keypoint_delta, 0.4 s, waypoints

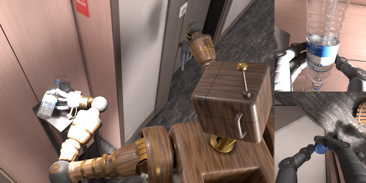R 297 1105 1108, -8 100 5, 10 6 -99, 26, tips 0 -21 145, 23 -3 143, 0 23 146, -23 87 141. L -387 986 717, -98 0 17, -1 -100 -4, 50, tips 0 35 144, 23 -32 147, 0 -33 147, -23 -33 146. Camera 2295, 1 79 61, 100 -2 0

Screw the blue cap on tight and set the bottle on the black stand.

R500500500502501485499499515t500509497i500500500m500484495r500500500 L500507500499514497500484503t500478494i500513498m500514497r500513498
